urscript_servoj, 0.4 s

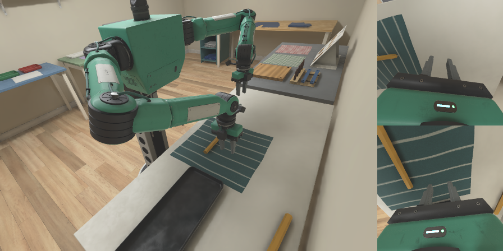R joints 87 32 -107 107 -103 72 -10, 539 -103 80, 8 0 -100, 100 -3 8, 38. L joints 93 63 -108 131 81 -77 50, 423 266 140, 0 -1 -100, 33 94 -1, 34. Torso joints 717. Base. Camera 785 -597 618, -53 60 -60, 79 61 -10
servoj([1.5148, 0.5511, -1.8704, 1.8655, -1.8022, 1.2517, -0.1736]) # right
rq_move(167) # right
servoj([1.6298, 1.0935, -1.8887, 2.2871, 1.4116, -1.3456, 0.8736]) # left
rq_move(175) # left
set_torso([0.717])
set_base([0.000, 0.000, 0.0000])

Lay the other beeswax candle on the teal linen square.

servoj([1.5218, 0.6162, -1.8491, 1.6645, -1.7910, 1.2068, -0.4050]) # right
rq_move(148) # right
set_base([0.000, 0.000, 0.0002])
